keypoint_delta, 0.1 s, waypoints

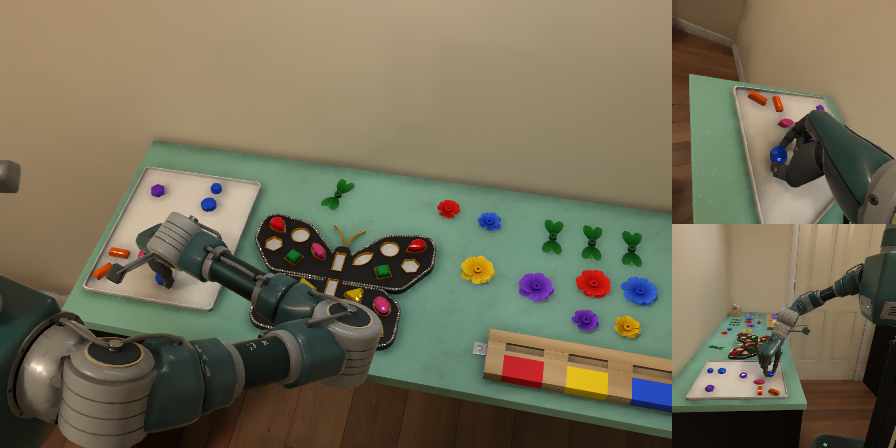R -358 1167 894, -2 100 3, -56 -4 83, 14, tips 15 25 124, 15 65 125, 6 44 68, -9 40 60, -21 39 54. Base. Camera 1967, -3 76 65, 100 4 0

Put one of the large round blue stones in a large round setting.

R499489500495499511510500489t501512498i501490497m500500497r500500499l500501498 B500500500
